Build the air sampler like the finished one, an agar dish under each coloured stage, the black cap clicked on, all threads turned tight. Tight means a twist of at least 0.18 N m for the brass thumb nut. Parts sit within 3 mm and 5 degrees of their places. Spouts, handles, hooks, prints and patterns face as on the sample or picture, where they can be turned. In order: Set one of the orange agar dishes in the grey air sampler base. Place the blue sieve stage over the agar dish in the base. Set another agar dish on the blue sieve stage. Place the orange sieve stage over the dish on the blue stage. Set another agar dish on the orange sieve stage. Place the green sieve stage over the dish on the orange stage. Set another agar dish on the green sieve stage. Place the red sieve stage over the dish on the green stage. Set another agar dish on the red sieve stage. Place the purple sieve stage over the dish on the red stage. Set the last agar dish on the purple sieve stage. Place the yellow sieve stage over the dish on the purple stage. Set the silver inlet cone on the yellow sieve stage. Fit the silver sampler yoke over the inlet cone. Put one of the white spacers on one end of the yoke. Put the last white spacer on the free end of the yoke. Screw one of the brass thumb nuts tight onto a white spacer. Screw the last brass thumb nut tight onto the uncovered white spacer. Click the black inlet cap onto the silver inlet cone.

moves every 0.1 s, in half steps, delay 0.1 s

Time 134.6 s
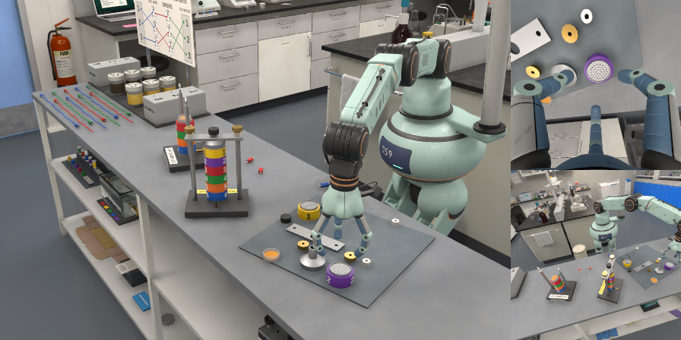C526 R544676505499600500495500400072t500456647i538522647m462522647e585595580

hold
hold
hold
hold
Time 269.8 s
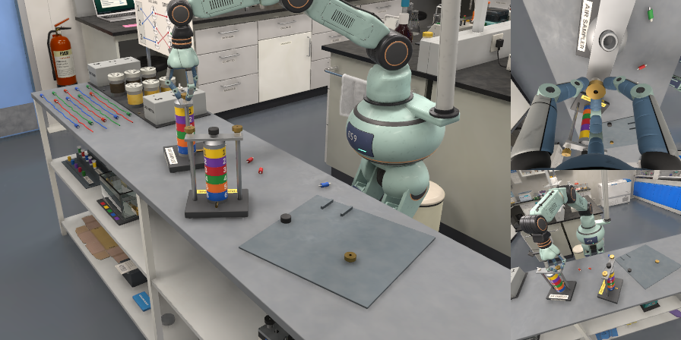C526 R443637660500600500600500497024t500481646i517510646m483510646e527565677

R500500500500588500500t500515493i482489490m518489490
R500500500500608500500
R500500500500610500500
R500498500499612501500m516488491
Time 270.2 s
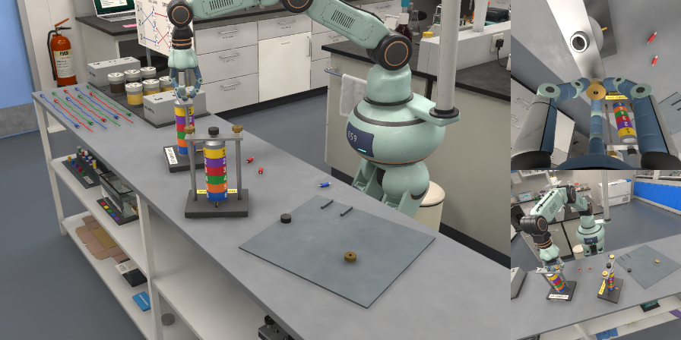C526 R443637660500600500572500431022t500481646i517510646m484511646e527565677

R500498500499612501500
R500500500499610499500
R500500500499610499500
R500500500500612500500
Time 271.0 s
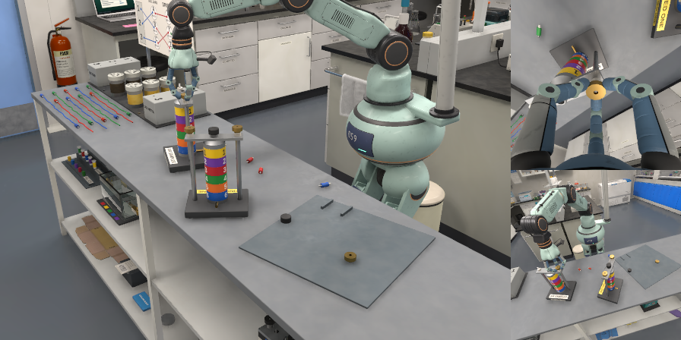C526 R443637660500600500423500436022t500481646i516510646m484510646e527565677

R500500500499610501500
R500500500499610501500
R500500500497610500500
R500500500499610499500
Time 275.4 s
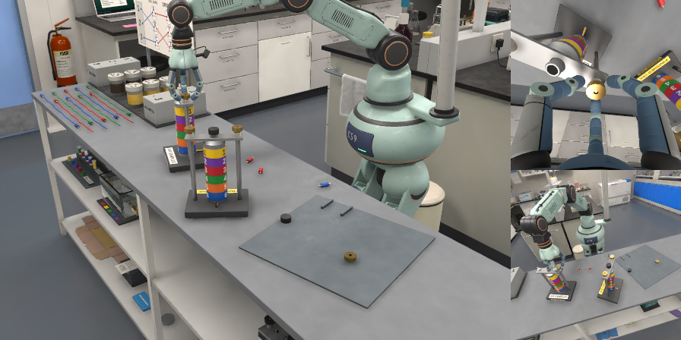C526 R443637660500600500543500410037t500473646i523514647m477513646e527565677

R499500499501390499500
R500500500500388500500t500504500i495497500m504498500
R500500500500390500500
R500500500501398501500t500504500i495497499
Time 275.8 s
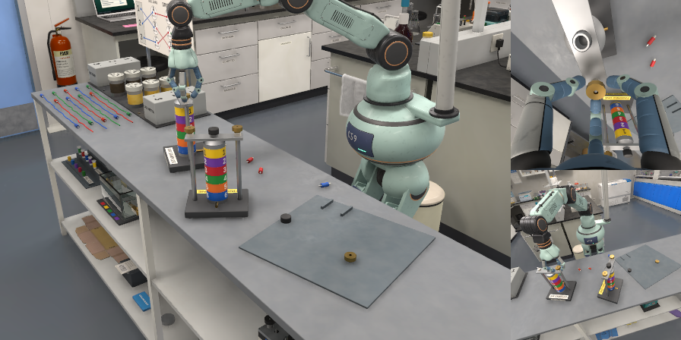C526 R443637660500600500595500470031t500476646i520512647m479512646e527565677

R500500500501434501500t500504500i495497499m504498500
R500498500500476500500t500504500i500499500m504498500
R500500500t500502500
Rt500501500i499499500m501500500
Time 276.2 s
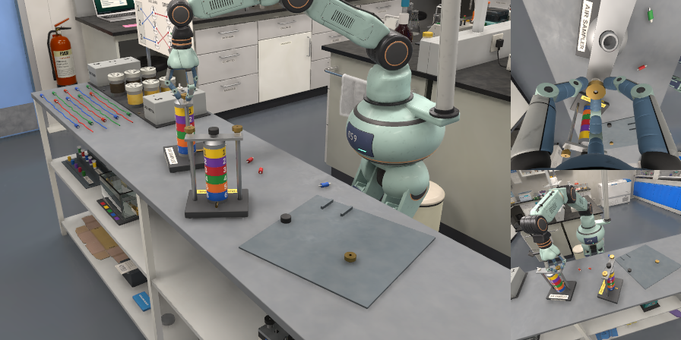C526 R443637660500600500600500500026t500479647i519511647m482510647e527565677

R501500499500508500500t500506498i491495496m507496497
R500500500500546500500t500510496i486492493m512493494
R500500500500588500500t500511495i485492492m513492493
R500500500499608501500t500511495
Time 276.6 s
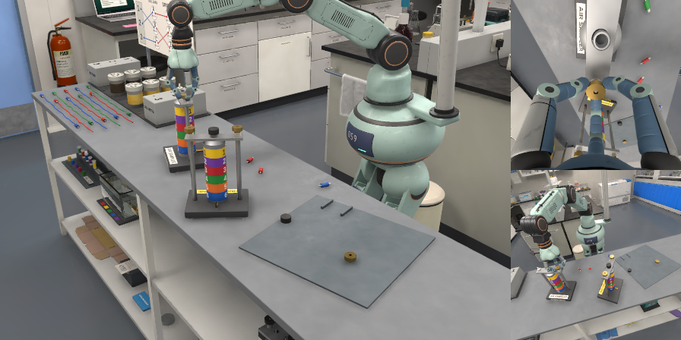C526 R443637660500600500594500466023t500480646i517509646m484510646e527565677

R500500500499610501500t500512495i483492492m514491492
R500500500499610499500t500513494i481491490m516489491
R500500500499612499500t500514493i481491490m517489490
R500500500500610500500
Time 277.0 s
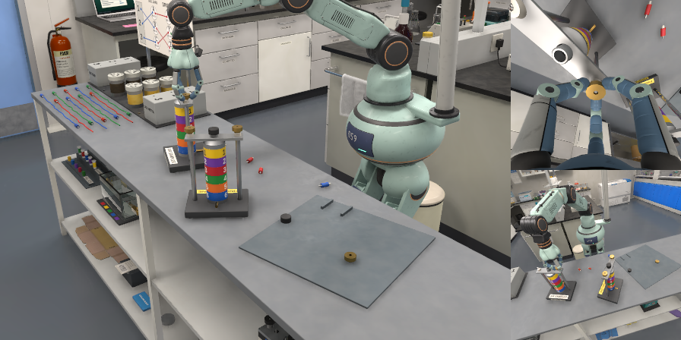C526 R443637660500600500538500407022t500481646i517509646m484510646e527565677

R500500500500610500500
R500500500499612501500
R500500500499612501500
R499500499499612499500
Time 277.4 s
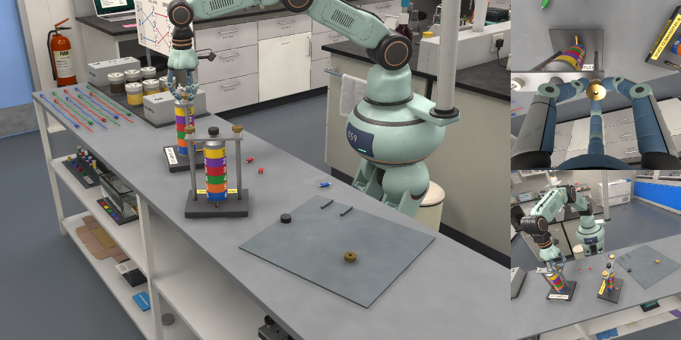C526 R443637660500600500456500410022t500481646i517509646m484510646e528565677

R499500499499610499500i480492490m517488490
R500500500499610501500
R500500500499610501500
R500500500500610500500
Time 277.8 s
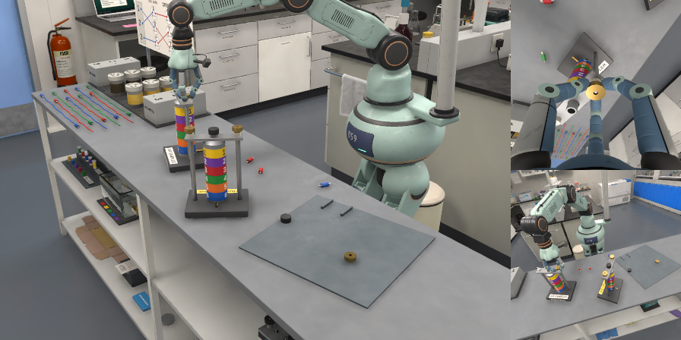C526 R443637660500600500404500472022t500481646i516510646m483510646e528565677

R500500500499612499500
R500500500497610500500
R500500500499610501500
R500500500500610500500
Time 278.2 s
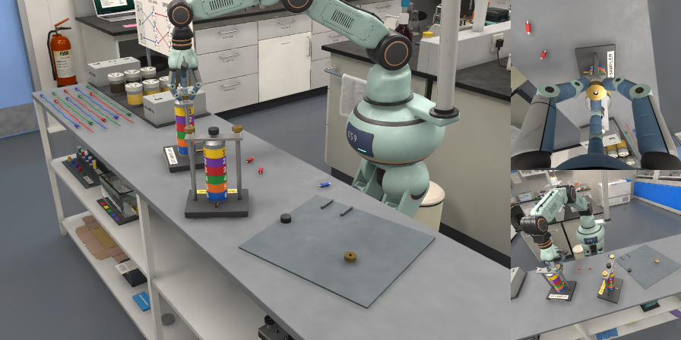C526 R443637660500600500415500552022t500481646i516510646m483510646e527565677

R500500500500612500500
R501500501500610500500
R501500501497610500500
R501500501497610500500
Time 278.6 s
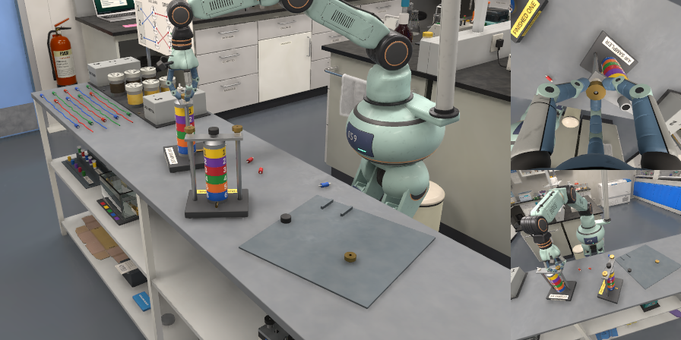C526 R443637660500600500483500598022t500481646i516510646m483510646e527565677

R501500501500610500500
R500500500500612500500
R501500499500610500500t500510496i485494493m513492493
R503500500500610500500t500503499i495498498m505497498
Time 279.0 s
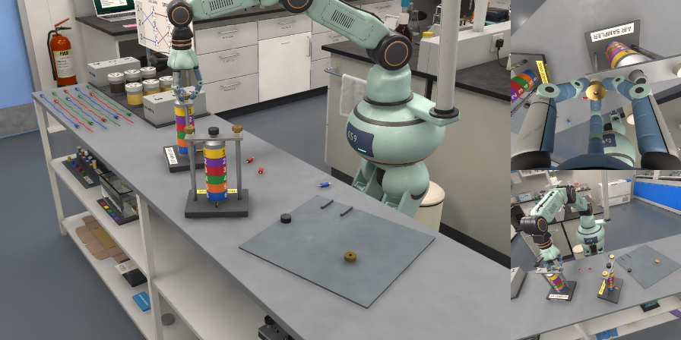C526 R443637660500600500561500579022t500481646i516510646m483510646e527565677

R501500499500604500500t500499500i501500500m499500500
R501500499499562501500t500497500i502502500m497502500
R500500500499524501500t500495500i504503500m495502500
R500500500500504500500t500494500i505504500m495503500
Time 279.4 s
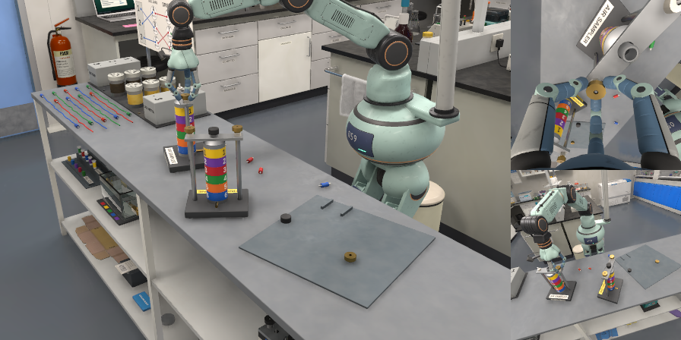C526 R443637660500600500591500541028t500478646i519510647m481511646e527565677

Rt500496500
R500500500500492500500i502502500
R500500500500458500500
R500500500500418500500
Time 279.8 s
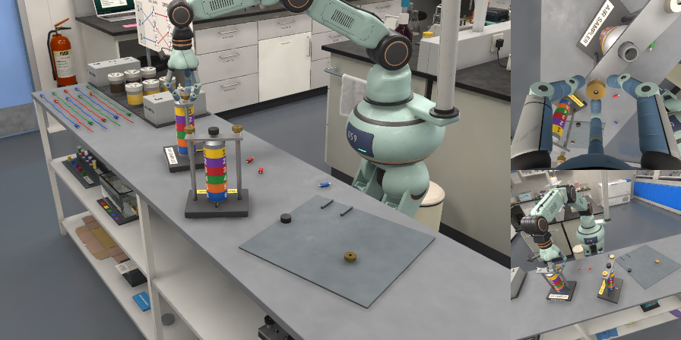C526 R443637660500600500585500552038t500473646i523514647m477513646e527565677

R500500500501400499500
R500500500501398499500
R500500500500400500500
R500500500500400500500
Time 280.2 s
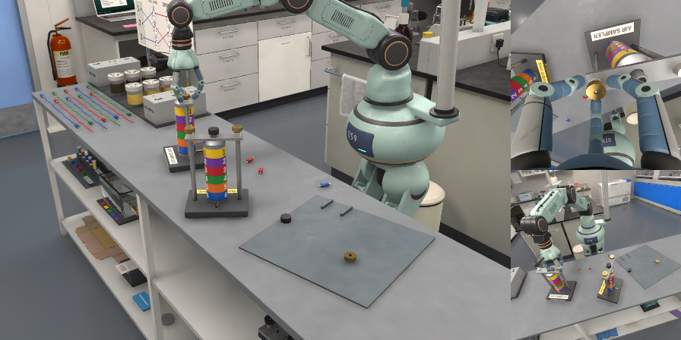C526 R443637660500600500526500597038t500473646i523514647m477513646e527565677

R500500500500398500500
R500500500500398500500
R500500500501400501500
R500500500501398501500
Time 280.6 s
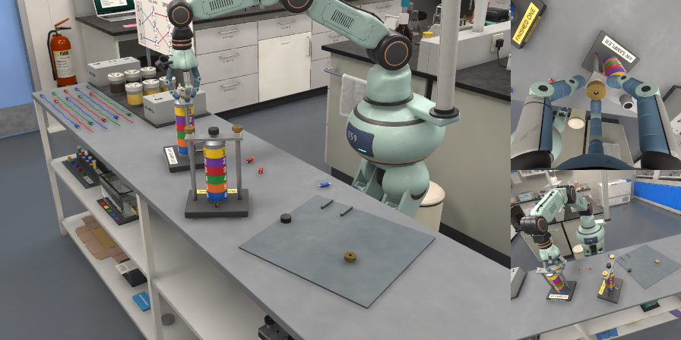C526 R443637660500600500451500587038t500473646i523514647m477513646e527565677

R500500500500398500500
R499500501501400499500
R499500501501398499500
R500500500500398500500
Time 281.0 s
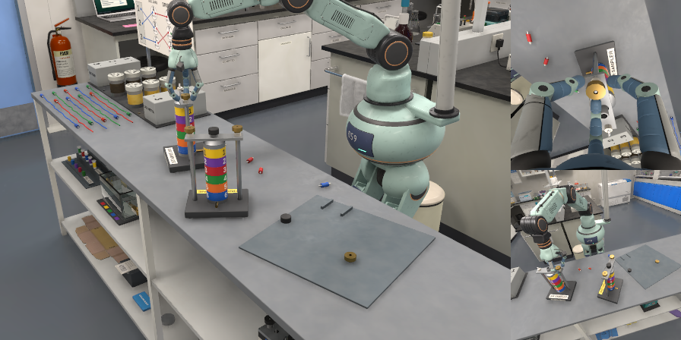C526 R443637660500600500404500529038t500473646i523514647m477513646e527565677

R501500499500396500500
R500500500500398500500t500505500i496497500m504498500
R500500500501400501500
R500500500501406501500i496497500
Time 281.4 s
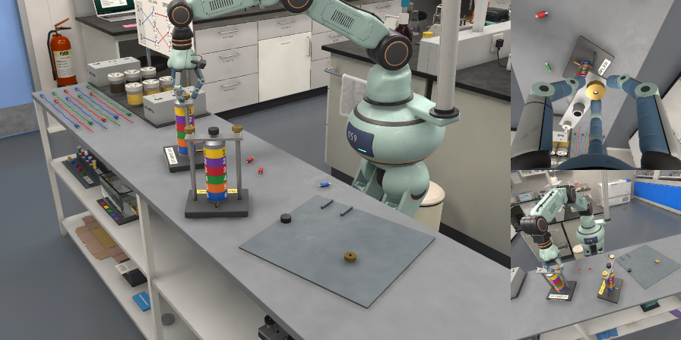C526 R443637660500600500411500454032t500477646i521512647m479512646e527565677

R500500500501440499500t500505500i495497500m504498500
R500500500501480499500i495497500m503498500
Rt500499500i495497500m504497500
Rt500503499i496498498m503498499
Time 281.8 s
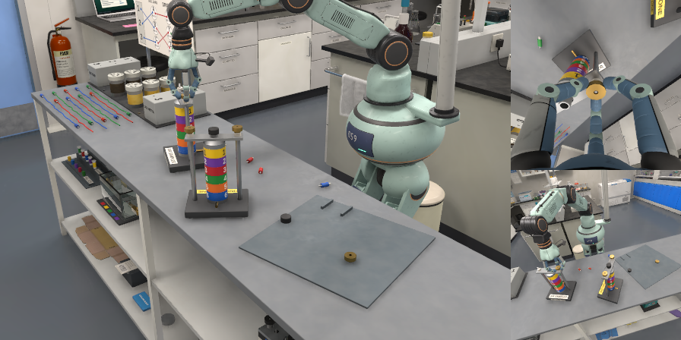C526 R443637660500600500426500432026t500479647i517510648m482511647e527565677

R500502500500508500500t500509496i489494494m510494495
R500502500500544500500t500516493i483490489m517491490
R500500500499582501500t500516492i481489488m518490489
R500500500499600501500t500515493i482489489
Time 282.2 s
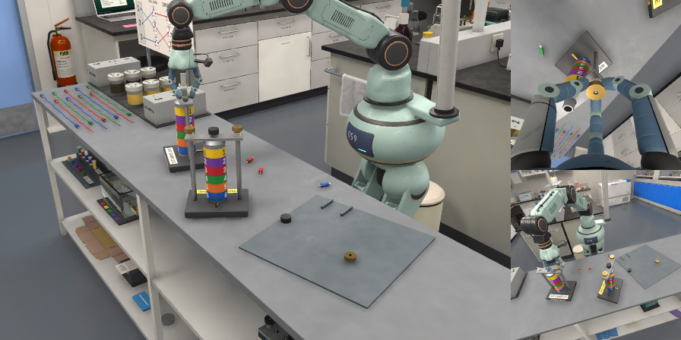C526 R443638660500600500409500459022t500481646i516509646m483510646e527565677

R500498500499604499500
R500498500499606499500
R500498500499604501500
R500498500499604501500
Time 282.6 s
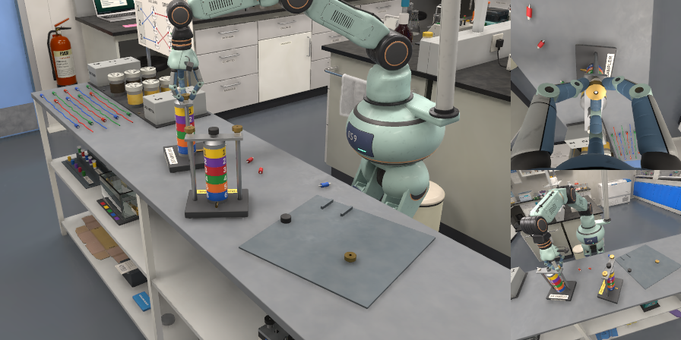C526 R443638660500600500406500535022t500481646i517509646m484510646e527565677

R500498500500606500500
R499498499500604500500
R499498499500600500500
R500498500499584501500i480491489m515488491
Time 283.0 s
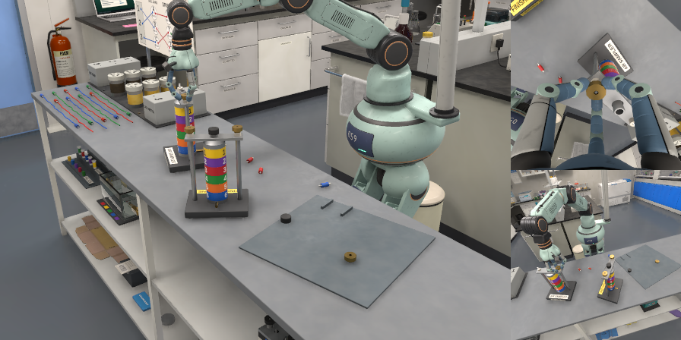C526 R443638660500600500458500591022t500481646i518507646m485512645e527566677

R500500500499568501500
R500498500500558500500i479496490m513484491
R500498500500556500500
R500498500500558500500i478498490m512482491
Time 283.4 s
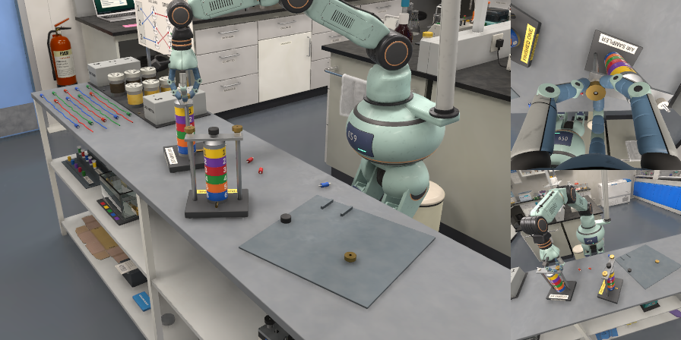C526 R443638660500600500504500600022t500482646i518504646m486514645e527565677

R501498501500558500500
R501498501500556500500i478500490m512481491
R503498500500554500500i477501490m511480490
R503498500500542500500
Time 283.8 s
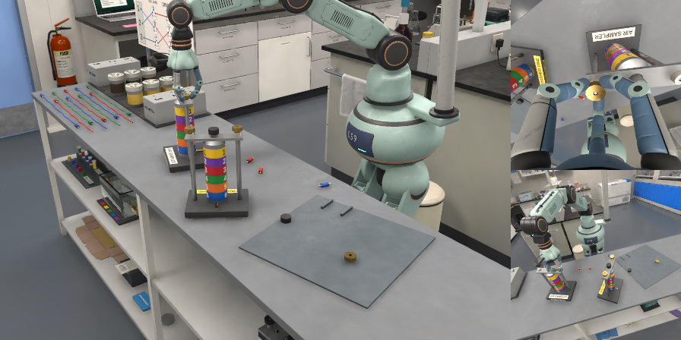C526 R442638660500600500540500592021t500482646i517504646m486514646e527565677

R501498499500528500500i476502490m510479490
R500500500500492500500
Ri476504490m510477490
hold
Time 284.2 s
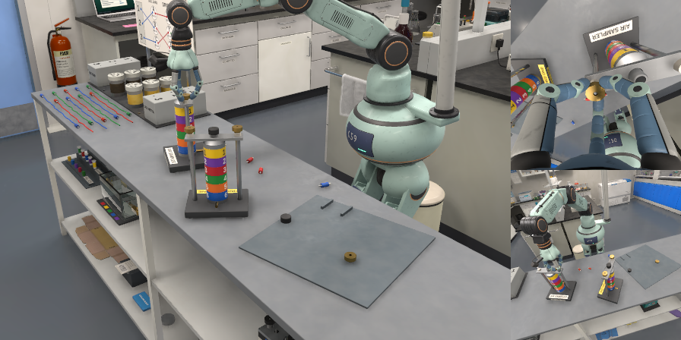C526 R442638660500600500547500588021t500482646i516505646m484513646e527566677

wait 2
Rt500509496i485501494m509486493
Rt500502499i496501499m502496499
Rt500498500i501501500m499501500
R503500500t500496500i503502500m497501500
Rt500495500i505505500m495502500
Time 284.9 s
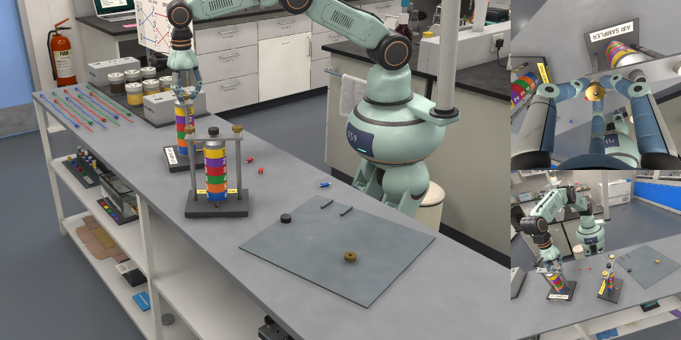C526 R442638660500600500547500588025t500480646i519505646m483514646e527566677

Rt500495500i504507500m494501500
Ri503507500m496499500
hold
R500498500t500497501i502503501m498500501
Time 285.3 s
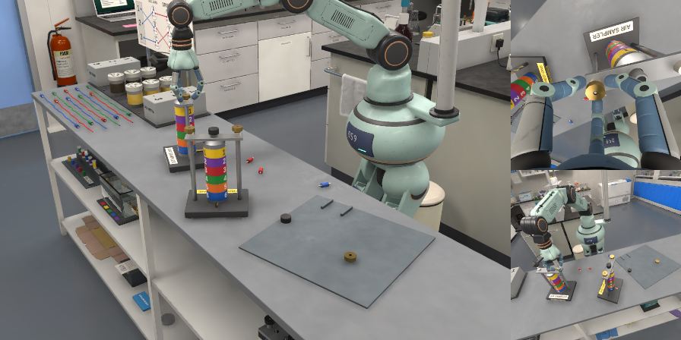C526 R443638660500600500547500588036t500474646i523512646m478514646e527565677

R500494500
R500490500
R500482500m499500500
R501476499500498500500
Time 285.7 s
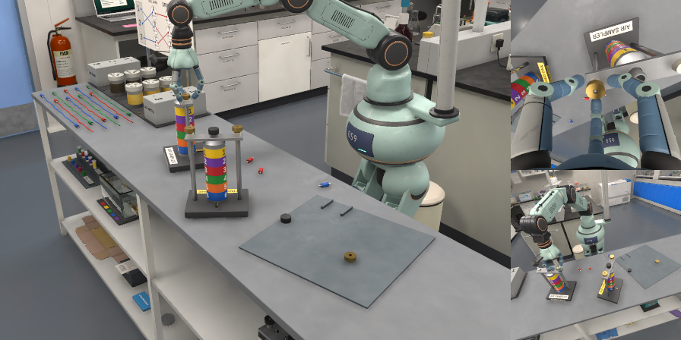C526 R443636660500600500547500588040t500472647i524514647m476514647e527565677

R507476493500496500500
R521480484500494500500
R536478470500488500500
R552472458500482500500
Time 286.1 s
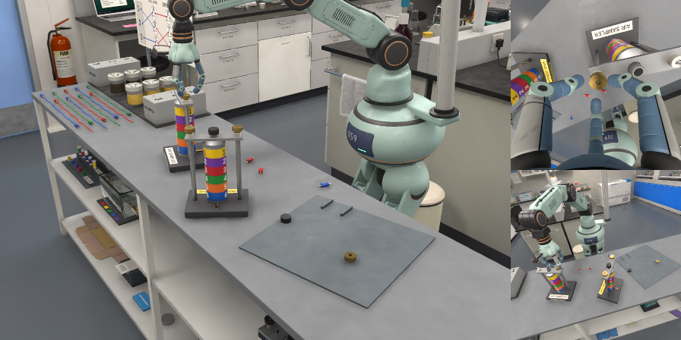C526 R446631657500600500544500590040t500472647i524514647m476514647e531560675

R567470445500478500500
R578472436500474500500
R582478432500472500500
R582490429500472500500
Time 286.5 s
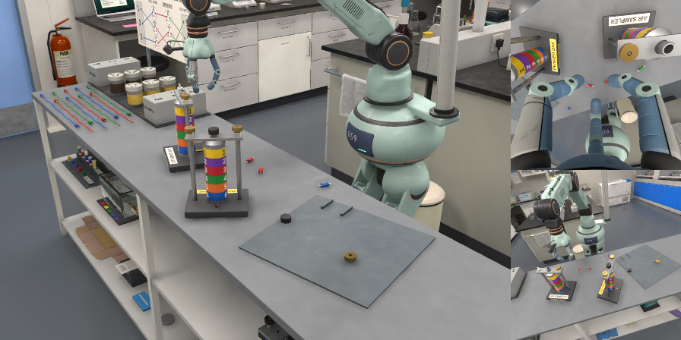C526 R461625645499600500527500596040t500472647i524514647m476514647e544546671

R579504429500472497500
R578516430500472497500
R578530430499472499500
R577538432499474499500
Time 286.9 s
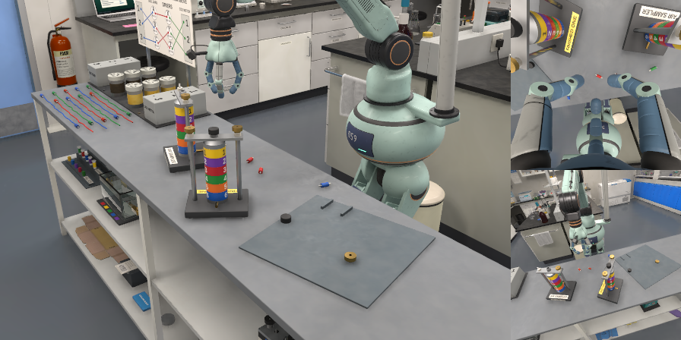C526 R478627630500600500506500600040t500472647i524514647m476514647e554540667

R574540432500474500500
R575542431500474500500
R577538429499472499500
R575536428499472499500
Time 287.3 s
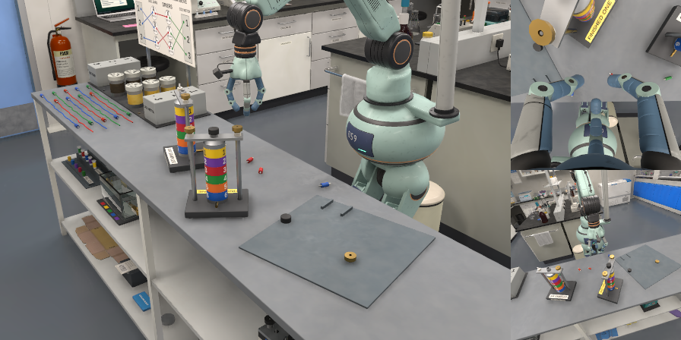C526 R495636615499600500486499599040t500472647i524514647m476514647e560539661

R574536426500470500500
R569536425500470500500
R562538424499470499500
R558542420499468499500
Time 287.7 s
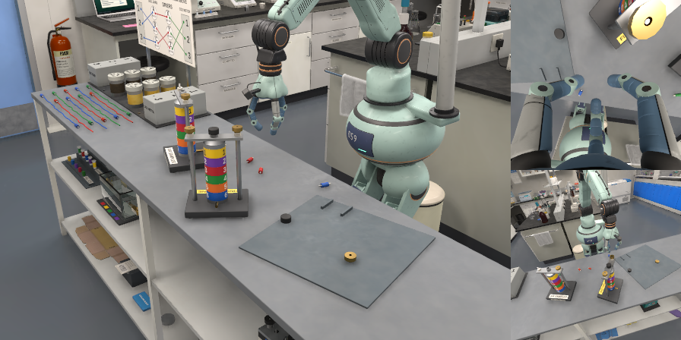C526 R509643600499600501466499594040t500472647i524514647m476514647e563540655

R555546417499466499500
R553548416500466500500
R551546416500466500500
R549548415499464499500
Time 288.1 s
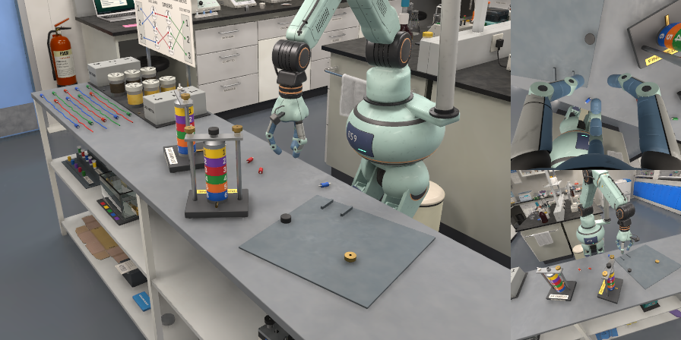C526 R522654580500600501441499581040t500472647i524514647m476514647e565549640

R548546416499464499500
R549548415497464500500
R549548415497464500500
R549548415500464500500
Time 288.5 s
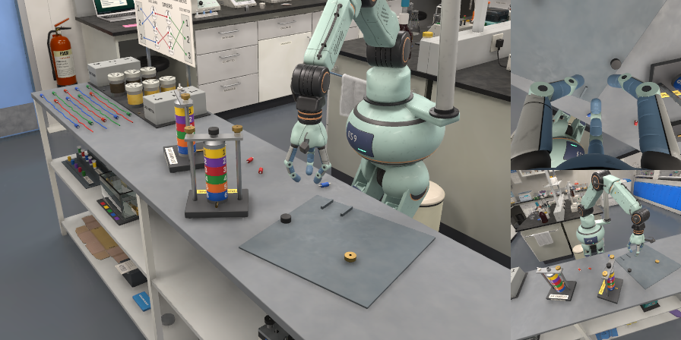C526 R533664561500600500421500562040t500472647i524514647m476514647e568561627

R548548416500466500500
R548550416497466500500
R546550418497468500500
R546548420499470501500
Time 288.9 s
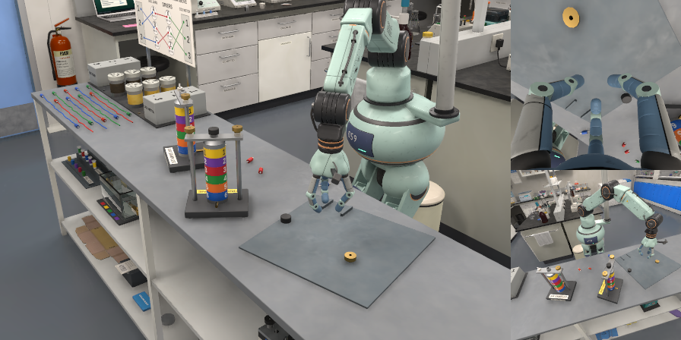C526 R544675543500600500408500539040t500472647i524514647m476514647e572578614

R544548423499470501500
R536542435499474499500
R526534451499482499500
R517522470499488501500
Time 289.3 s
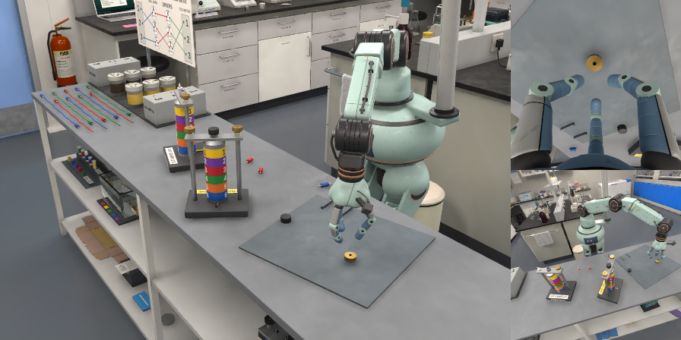C526 R552685527500600501402500519040t500472647i524514647m476514647e578601606

R507510487
R501502496
hold
hold
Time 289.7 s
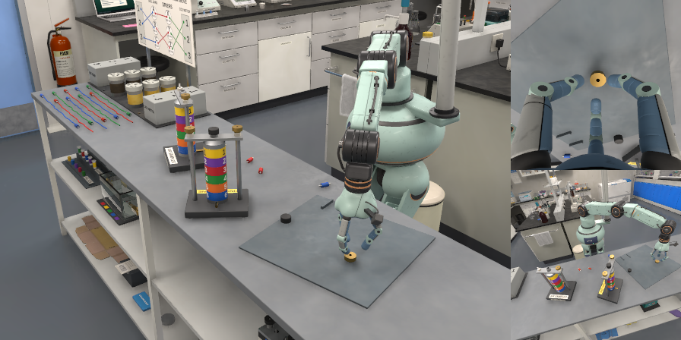C526 R554687525500600500401499515040t500472647i524514647m476514647e579605605

R496502499
R493508499
R496522499
R499532499
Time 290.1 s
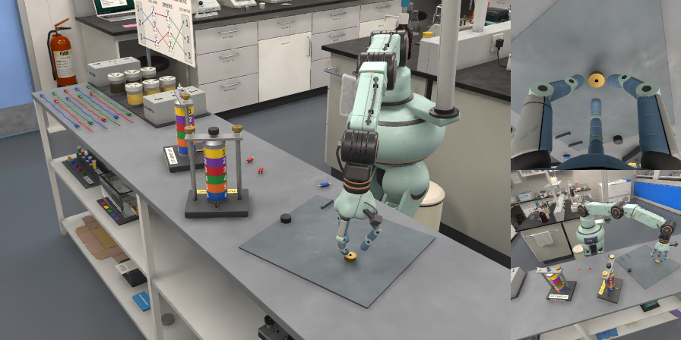C526 R553688524500600500401500515040t500472647i524514647m476514647e578608605

R500532500
R500526500t500506500i495497500m505497500
R499516499
R500510500t500506500i495497500
